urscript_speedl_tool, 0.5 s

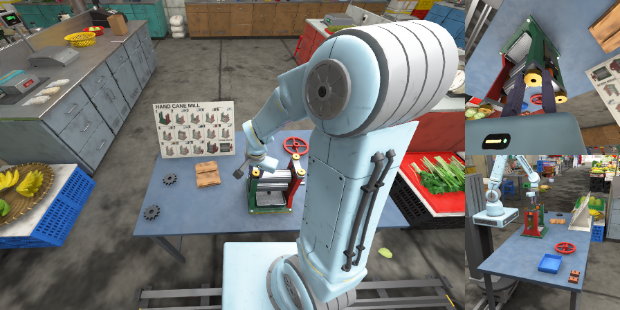R 75 531 378, 0 100 0, -90 0 44, 27. Base. Head 0 49. Camera 779, 0 76 65, 100 0 0

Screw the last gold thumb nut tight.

speedl(in_tool([-0.026, -0.015, 0.001, 0.02, 0.01, 2.16]), a=5)
rq_move(191)
set_base([0.000, 0.000, 0.000])
set_head([0.00, 0.00])
